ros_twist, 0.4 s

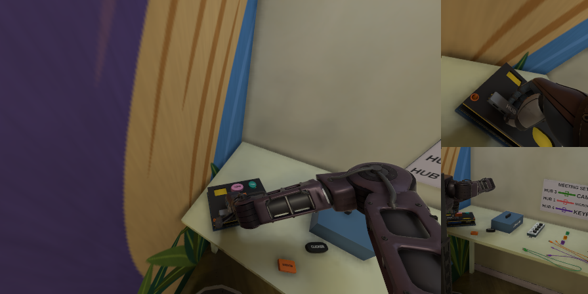R 401 59 849, 0 0 -100, 89 46 0, 16, tips 13 24 104, 20 53 105, 5 54 105, -8 36 47, -18 35 43. Base. Camera 133 22 1393, 73 21 -65, 28 -96 0

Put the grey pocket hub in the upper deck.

twist: {linear: {x: 0.001, y: 0.000, z: -0.001}, angular: {x: 0.00, y: 0.00, z: 0.00}}
gripper: {position: 0.022}
thumb: {thumb_x: -0.003, thumb_y: -0.037, thumb_z: 0.008}
index: {index_x: 0.004, index_y: 0.021, index_z: 0.003}
middle: {middle_x: 0.001, middle_y: 0.020, middle_z: 0.005}
ring: {ring_x: 0.000, ring_y: 0.000, ring_z: 0.000}
little: {little_x: 0.000, little_y: 0.000, little_z: 0.000}
cmd_vel: {linear: {x: 0.000, y: 0.000}, angular: {z: 0.000}}
